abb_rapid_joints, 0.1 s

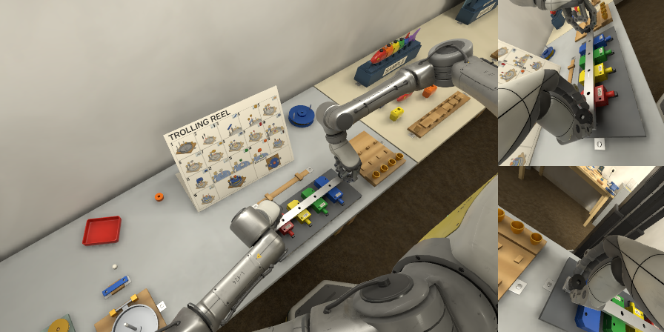R joints 61 49 -85 109 103 -82 -111, 434 -196 77, 0 -1 -100, -100 3 0, 24, tips 15 29 134, 26 69 135, 7 69 136, -12 46 60. L joints 31 59 -73 129 33 -44 18, 433 138 75, 1 1 -100, -41 91 1, 24, tips 15 -28 134, 27 -67 136, 6 -69 135, -12 -47 60. Torso joints 865. Base. Camera 156 421 952, 47 -35 -81, -60 -80 -1
T_ROB_R: MoveAbsJ [60.7,48.9,-85.2,109.1,103.2,-82.1,-110.5], vmax, fine, tool0;
T_ROB_R: g_MoveTo 24.4;
T_ROB_R: Set_thumb [15.0,28.7,133.9];
T_ROB_R: Set_index [25.9,69.3,135.2];
T_ROB_R: Set_middle [7.4,69.2,135.7];
T_ROB_R: Set_ring [-11.6,46.2,60.2];
T_ROB_L: MoveAbsJ [30.8,58.6,-73.3,128.8,32.9,-43.5,18.0], vmax, fine, tool0;
T_ROB_L: g_MoveTo 23.6;
T_ROB_L: Set_thumb [14.9,-28.3,133.8];
T_ROB_L: Set_index [26.5,-67.3,135.6];
T_ROB_L: Set_middle [6.2,-68.9,134.7];
T_ROB_L: Set_ring [-11.6,-46.9,60.2];
Set_torso [864.9];
Set_base [0.0,0.0,0.0];

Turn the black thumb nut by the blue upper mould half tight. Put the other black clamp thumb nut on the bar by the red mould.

T_ROB_R: MoveAbsJ [57.6,53.2,-81.9,110.1,105.5,-73.7,-99.1], vmax, fine, tool0;
T_ROB_R: g_MoveTo 9.8;
T_ROB_R: Set_thumb [13.0,49.7,126.8];
T_ROB_R: Set_index [24.5,61.1,133.1];
T_ROB_R: Set_middle [6.9,60.1,132.5];
T_ROB_L: MoveAbsJ [50.0,61.2,-88.3,125.1,63.4,-32.0,-14.9], vmax, fine, tool0;
T_ROB_L: g_MoveTo 8.8;
T_ROB_L: Set_thumb [14.0,-49.8,127.7];
T_ROB_L: Set_index [23.8,-57.3,132.5];
T_ROB_L: Set_middle [6.1,-60.0,131.5];
T_ROB_L: Set_ring [-11.1,-46.2,60.6];
Set_base [-0.1,-0.1,0.0];
